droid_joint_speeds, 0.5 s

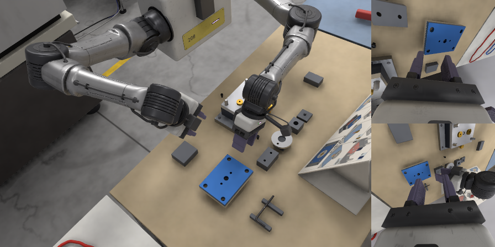R joints -24 120 29 104 143 -77 14, 439 -355 276, -6 45 -89, -12 88 45, 41. L joints 88 -10 -83 68 88 -69 -96, 514 -249 135, 6 -45 -89, 11 -89 45, 41. Torso joints 274. Base. Camera 880 -633 967, -52 30 -80, 65 74 -15

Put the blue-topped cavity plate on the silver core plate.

[0.01, 0.00, 0.00, -0.01, 0.01, -0.01, 0.00, 0.57, 0.01, 0.00, 0.00, 0.00, 0.01, 0.00, 0.00, 0.56, -0.051, 0.000, 0.000, 0.000]
